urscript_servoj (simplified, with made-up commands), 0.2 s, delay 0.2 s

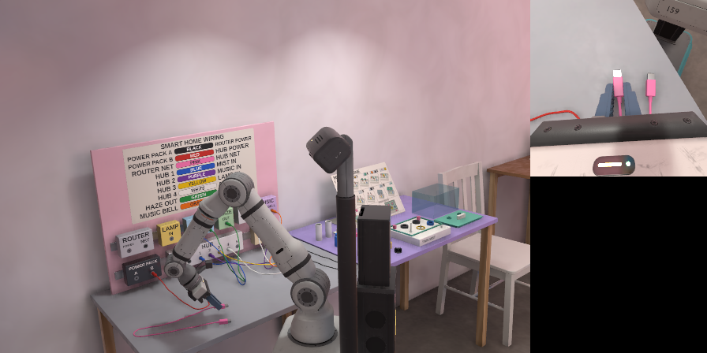R joints 0 29 115 -18 70 162, 417 -68 806, -53 -30 -80, -49 87 0, 14. Torso joints 361. Base. Camera -231 1455 1691, 27 -93 -25, -96 -26 -6
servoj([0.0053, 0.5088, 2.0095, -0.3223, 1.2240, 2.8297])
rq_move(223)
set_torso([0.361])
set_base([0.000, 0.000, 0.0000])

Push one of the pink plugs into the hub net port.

servoj([-0.0154, 0.2875, 1.9846, -0.4729, 1.3487, 2.5053])
rq_move(255)
set_base([0.000, 0.000, 0.0001])
